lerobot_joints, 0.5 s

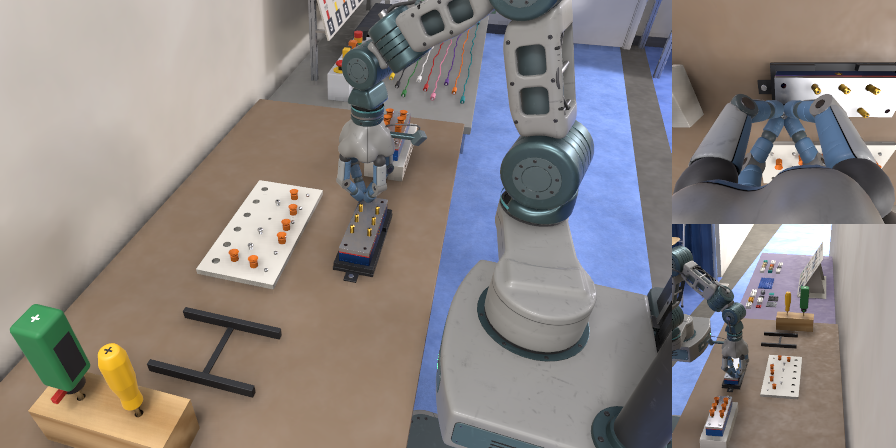R joints 82 -68 10 122 0 48 -63, 388 -241 67, -1 0 -100, 66 75 -1, 7, tips 0 -13 157, 13 0 157, 0 13 157, -13 0 157. Torso joints 582. Base. Camera 164 562 654, 26 -73 -63, -94 -33 -1
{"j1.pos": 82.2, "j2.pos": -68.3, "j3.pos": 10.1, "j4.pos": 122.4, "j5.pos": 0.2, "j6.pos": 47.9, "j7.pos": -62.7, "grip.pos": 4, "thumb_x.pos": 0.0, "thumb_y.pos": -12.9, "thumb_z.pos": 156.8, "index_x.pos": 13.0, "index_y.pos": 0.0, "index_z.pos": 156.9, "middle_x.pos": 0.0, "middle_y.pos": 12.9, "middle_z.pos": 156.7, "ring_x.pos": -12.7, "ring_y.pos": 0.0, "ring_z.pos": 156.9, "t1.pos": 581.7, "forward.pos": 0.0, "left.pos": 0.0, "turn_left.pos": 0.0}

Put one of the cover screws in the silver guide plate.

{"j1.pos": 82.1, "j2.pos": -68.2, "j3.pos": 10.6, "j4.pos": 122.6, "j5.pos": 0.2, "j6.pos": 47.2, "j7.pos": -62.7, "grip.pos": 0, "thumb_x.pos": 0.0, "thumb_y.pos": -9.4, "thumb_z.pos": 155.3, "index_x.pos": 7.0, "index_y.pos": 2.0, "index_z.pos": 153.9, "middle_x.pos": 0.0, "middle_y.pos": 6.9, "middle_z.pos": 153.5, "ring_x.pos": -6.7, "ring_y.pos": 2.0, "ring_z.pos": 153.9, "t1.pos": 581.7, "forward.pos": 0.0, "left.pos": 0.0, "turn_left.pos": 0.0}
